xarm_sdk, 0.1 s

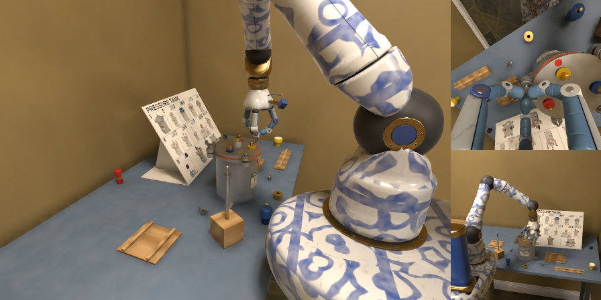R 332 -327 186, -4 -4 -100, 86 50 -6, 10, tips 0 -12 131, 11 5 131, -13 7 133. Base. Camera 179 435 453, 30 -87 -38, -95 -33 0
arm.set_servo_cartesian([331.6, -327.2, 186.2, -176.7, 1.0, 120.4])
arm.set_gripper_position(61)
arm.move_thumb(0.0, -12.0, 131.0)
arm.move_index(11.0, 5.3, 131.0)
arm.move_middle(-13.3, 7.1, 133.2)
base.move(0.0, 0.0, 0.0)

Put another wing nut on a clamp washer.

arm.set_servo_cartesian([331.7, -325.8, 180.0, -176.6, 1.2, 120.4])
arm.set_gripper_position(0)
arm.move_thumb(0.0, -9.5, 129.4)
arm.move_index(4.5, 3.7, 127.2)
arm.move_middle(-4.4, 3.8, 127.4)
base.move(0.1, 0.0, 0.0)
